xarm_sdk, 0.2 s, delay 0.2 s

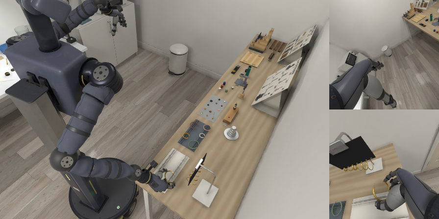R 26 -536 901, 78 -20 -59, -46 -82 -34, 41, tips 15 8 124, 15 85 125, 6 44 64, -10 42 57, -22 41 52. L 546 44 1322, 0 0 -100, -100 0 0, 96, tips 15 12 123, 21 -106 124, 4 -106 125, -13 -107 122, -28 -104 102. Base. Camera -421 -689 1945, 61 27 -74, 43 -90 3
right.set_servo_cartesian([26.4, -536.0, 901.3, -150.3, -47.0, -52.2])
right.set_gripper_position(365)
right.move_thumb(14.7, 8.3, 124.3)
right.move_index(14.9, 84.8, 125.2)
right.move_middle(6.5, 44.3, 64.2)
right.move_ring(-10.0, 42.4, 57.3)
right.move_little(-21.8, 41.4, 51.8)
left.set_servo_cartesian([546.0, 43.5, 1321.8, 180.0, 0.0, -90.0])
left.set_gripper_position(850)
left.move_thumb(15.0, 12.0, 123.1)
left.move_index(21.1, -105.6, 124.2)
left.move_middle(4.0, -106.2, 125.3)
left.move_ring(-12.6, -106.9, 121.5)
left.move_little(-28.2, -104.4, 102.2)
base.move(0.0, 0.0, 0.0)

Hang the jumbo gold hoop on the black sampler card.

right.set_servo_cartesian([21.9, -585.6, 913.9, -125.6, -66.6, -66.6])
right.set_gripper_position(230)
right.move_thumb(15.7, 16.8, 124.1)
right.move_index(16.0, 77.2, 125.1)
right.move_middle(6.5, 44.4, 64.2)
right.move_ring(-10.1, 42.6, 57.3)
right.move_little(-21.5, 41.4, 51.7)
left.set_servo_cartesian([546.3, 42.3, 1321.8, 180.0, 0.0, -90.0])
base.move(0.2, -0.1, 0.0)
